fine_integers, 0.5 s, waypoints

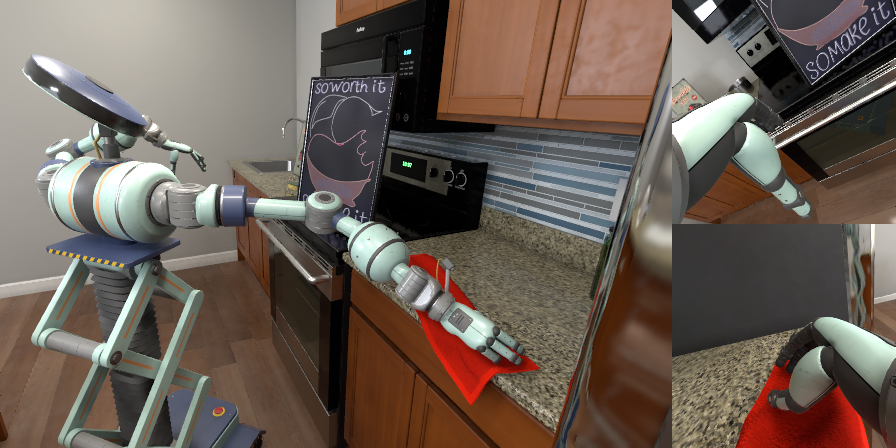R 1 -1013 932, 31 -73 -61, -86 -49 14, 31, tips 16 24 124, 24 70 125, 6 70 125, -10 40 66. L 456 109 1116, 13 -11 -99, -76 63 -17, 96, tips 15 12 123, 21 -106 124, 4 -106 125, -13 -107 122. Camera -691 -866 1388, 90 29 -32, 32 -95 3
128,-101284,93234,21249,-11371,9303,3145,1559,2390,12430,2406,7024,12539,630,7047,12489,-993,3999,6584,45645,10890,111567,-12994,27700,-2382,9600,1502,1196,12309,2111,-10564,12424,398,-10617,12530,-1256,-10691,12154

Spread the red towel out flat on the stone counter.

3751,-103611,93112,21787,-10588,9822,3136,1452,2375,12432,2407,7019,12509,630,6947,12589,-994,3980,6582,45667,10844,111592,-12994,27699,-2375,9600,1501,1196,12309,2112,-10564,12424,398,-10617,12530,-1257,-10692,12153
